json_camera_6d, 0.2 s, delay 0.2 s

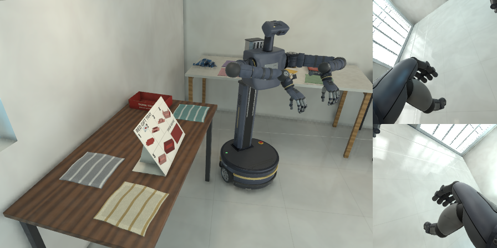R 677 -92 1594, 7 90 43, 63 30 -72, 52, tips 15 13 124, 21 81 125, 4 80 125, -12 81 122, -27 83 109. L 905 -146 1681, 3 91 42, -16 -41 90, 52, tips 15 -13 124, 21 -80 125, 4 -81 125, -13 -81 121, -28 -83 109. Base. Camera 1703, -1 -87 -50
{"right": {"position": [0.677, -0.092, 1.594], "rotation": [0.774, -0.322, 0.546, 0.630, 0.299, -0.717], "gripper": 0.052, "thumb": [0.015, 0.013, 0.124], "index": [0.021, 0.081, 0.125], "middle": [0.004, 0.080, 0.125], "ring": [-0.012, 0.081, 0.122], "little": [-0.027, 0.083, 0.109]}, "left": {"position": [0.905, -0.146, 1.681], "rotation": [-0.986, 0.096, -0.134, -0.162, -0.411, 0.897], "gripper": 0.052, "thumb": [0.015, -0.013, 0.124], "index": [0.021, -0.080, 0.125], "middle": [0.004, -0.081, 0.125], "ring": [-0.013, -0.081, 0.121], "little": [-0.028, -0.083, 0.109]}, "base": [0.000, 0.000, 0.000]}

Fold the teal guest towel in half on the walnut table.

{"right": {"position": [0.677, -0.092, 1.594], "rotation": [0.774, -0.322, 0.545, 0.630, 0.299, -0.717], "gripper": 0.052, "thumb": [0.015, 0.013, 0.124], "index": [0.021, 0.080, 0.125], "middle": [0.004, 0.080, 0.125], "ring": [-0.012, 0.082, 0.122], "little": [-0.028, 0.083, 0.109]}, "left": {"position": [0.905, -0.145, 1.681], "rotation": [-0.986, 0.097, -0.133, -0.162, -0.411, 0.897], "gripper": 0.052, "thumb": [0.015, -0.013, 0.125], "index": [0.021, -0.080, 0.125], "middle": [0.004, -0.081, 0.125], "ring": [-0.013, -0.080, 0.121], "little": [-0.028, -0.083, 0.109]}, "base": [0.123, -0.008, -0.130]}
